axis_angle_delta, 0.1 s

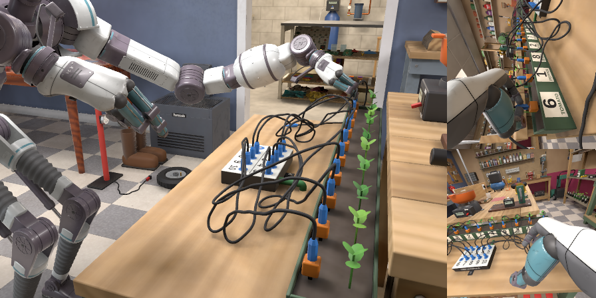R 700 -297 197, 17 62 -76, 97 -25 1, 50, tips 21 9 154, 21 106 155, 9 55 93. L 1030 421 112, 82 8 -57, -23 95 -20, 0, tips 21 -44 133, 27 -68 137, 9 -56 78. Base. Camera 1084 -857 409, -35 86 -37, 93 37 0

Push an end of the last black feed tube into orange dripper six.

right position: 0.2 0.0 -0.1; rotation: -0.21 0.98 0.06 0.1; gripper: 5.0; thumb: 0.1 0.0 0.0; middle: 0.0 0.0 -0.1
left position: 0.1 -0.1 -1.7; rotation: -0.96 0.29 0.00 3.2; thumb: 0.8 -2.9 -1.9; index: 0.7 3.0 -2.3; middle: 0.0 0.0 0.0
base: 0.0 0.0 0.0
